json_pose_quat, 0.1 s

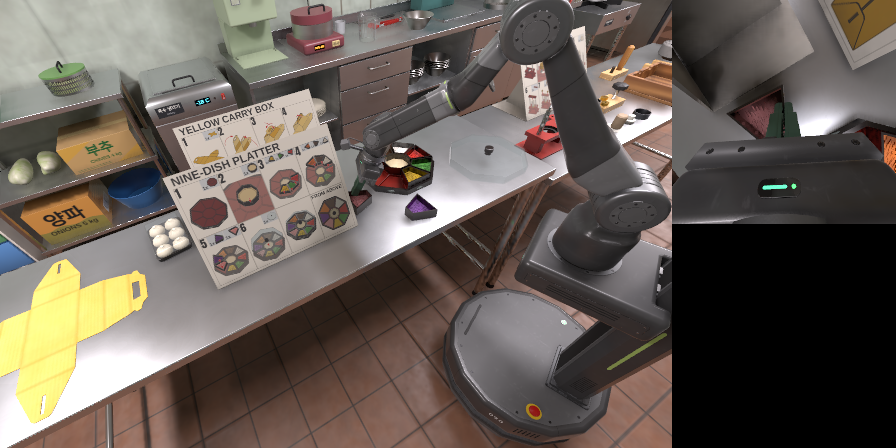R 664 180 35, 29 26 -92, 68 -74 0, 2. Base. Camera 208 771 670, 47 -50 -72, -78 -63 -7
{"arm": {"position": [0.664, 0.180, 0.035], "rotation": [0.071, -0.913, -0.355, -0.185], "gripper": 0.002}, "base": [0.000, 0.000, 0.000]}

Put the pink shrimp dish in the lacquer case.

{"arm": {"position": [0.664, 0.179, 0.052], "gripper": 0.000}}
